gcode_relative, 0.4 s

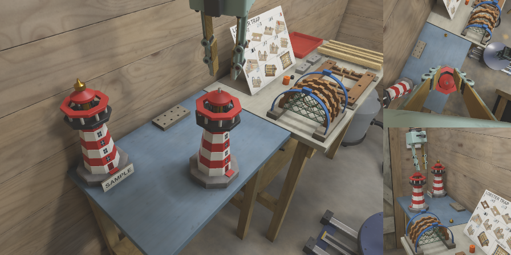R 733 547 343, 7 -22 -97, -96 -28 0, 44. Camera 375 1061 664, 52 -57 -64, -74 -67 0

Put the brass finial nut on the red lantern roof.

G91 G1 X31.2 Y-70.0 Z-46.7 A3.2 B0.6 C0.1 S43.5
